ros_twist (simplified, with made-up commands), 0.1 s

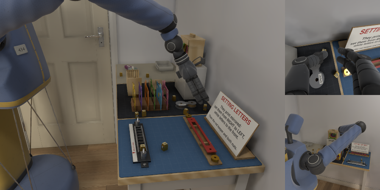R 997 -126 83, 52 -10 -85, -8 -99 7, 29, tips 0 -26 176, 15 25 178, -15 25 178. Base. Camera 793 -1012 481, -6 91 -41, 100 7 0

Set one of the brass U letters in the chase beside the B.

twist: {linear: {x: 0.082, y: 0.099, z: -0.017}, angular: {x: -0.47, y: -0.03, z: 0.64}}
gripper: {position: 0.029}
thumb: {thumb_x: 0.000, thumb_y: 0.000, thumb_z: 0.000}
index: {index_x: 0.000, index_y: 0.000, index_z: 0.000}
middle: {middle_x: 0.000, middle_y: 0.000, middle_z: 0.000}
cmd_vel: {linear: {x: 0.000, y: 0.000}, angular: {z: 0.00}}
